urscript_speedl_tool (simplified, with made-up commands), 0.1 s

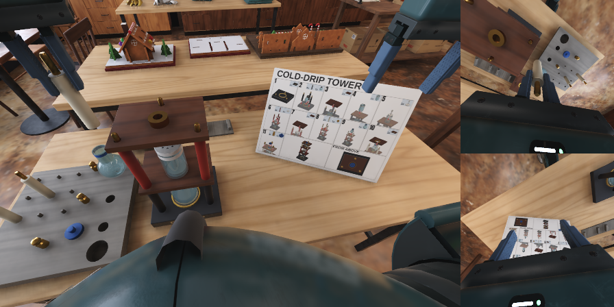R 284 161 292, 0 100 -1, -100 0 2, 88. L -246 140 259, -1 100 1, -87 0 -50, 21. Base. Head -11 49. Camera 1265, 0 76 65, 100 0 0

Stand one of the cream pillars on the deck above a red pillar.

right: speedl(in_tool([0.000, 0.000, 0.000, 0.00, 0.00, 0.00]), a=5)
right: rq_move(50)
left: speedl(in_tool([0.102, -0.196, -0.091, 0.00, 0.00, 0.00]), a=5)
left: rq_move(215)
set_base([0.000, 0.000, 0.00])
set_head([0.00, 0.00])
